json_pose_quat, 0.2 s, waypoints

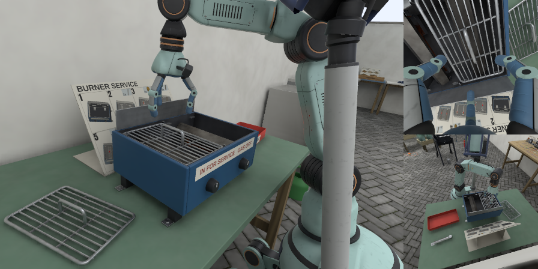R 391 261 1007, 4 -1 -100, 75 66 2, 100, tips 0 -58 147, 50 29 147, -50 29 147. Base. Camera -52 696 1173, 55 -75 -36, -78 -62 10
{"arm": {"position": [0.391, 0.261, 1.007], "rotation": [0.020, 0.411, 0.911, 0.004], "gripper": 0.100, "thumb": [0.000, -0.058, 0.147], "index": [0.050, 0.029, 0.147], "middle": [-0.050, 0.029, 0.147]}, "base": [0.000, 0.000, 0.000]}

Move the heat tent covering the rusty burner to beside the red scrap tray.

{"arm": {"position": [0.383, 0.218, 1.001], "rotation": [0.010, 0.280, 0.960, -0.003], "gripper": 0.101, "index": [0.051, 0.029, 0.147], "middle": [-0.051, 0.029, 0.147]}}
